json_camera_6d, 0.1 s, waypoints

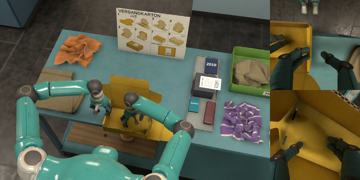R -9 170 1635, 4 54 84, -94 30 -15, 67, tips 0 -43 145, 12 42 147, -12 41 147. L -172 112 1597, 6 54 84, -97 -15 17, 29, tips 0 24 145, 12 -22 145, -12 -22 145. Base. Camera 2287, -5 -54 -84
{"right": {"position": [-0.009, 0.170, 1.635], "rotation": [0.337, 0.784, -0.522, -0.941, 0.304, -0.151], "gripper": 0.067, "thumb": [0.000, -0.043, 0.145], "index": [0.012, 0.042, 0.147], "middle": [-0.012, 0.041, 0.147]}, "left": {"position": [-0.172, 0.112, 1.597], "rotation": [-0.220, 0.828, -0.516, -0.974, -0.154, 0.169], "gripper": 0.029, "thumb": [0.000, 0.024, 0.145], "index": [0.012, -0.022, 0.145], "middle": [-0.012, -0.022, 0.145]}, "base": [0.000, 0.000, 0.000]}

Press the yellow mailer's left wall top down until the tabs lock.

{"right": {"position": [-0.009, 0.178, 1.644], "rotation": [0.333, 0.778, -0.533, -0.941, 0.312, -0.131], "gripper": 0.072, "thumb": [0.000, -0.043, 0.146], "index": [0.012, 0.046, 0.148], "middle": [-0.012, 0.049, 0.148]}, "left": {"position": [-0.172, 0.120, 1.612], "rotation": [-0.219, 0.829, -0.515, -0.974, -0.156, 0.162], "gripper": 0.033, "thumb": [0.000, 0.024, 0.145], "index": [0.012, -0.025, 0.147], "middle": [-0.012, -0.025, 0.147]}, "base": [0.000, 0.000, 0.000]}
